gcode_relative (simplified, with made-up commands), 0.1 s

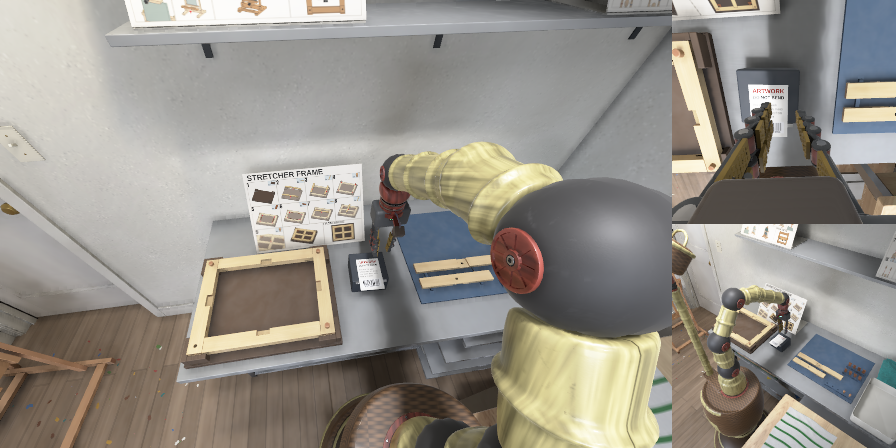R 522 49 982, 0 1 -100, 13 -99 -1, 32. Base. Camera 54 192 1614, 66 0 -75, -1 -100 0

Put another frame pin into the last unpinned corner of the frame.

G91 G1 X-0.6 Y-28.2 Z0.2
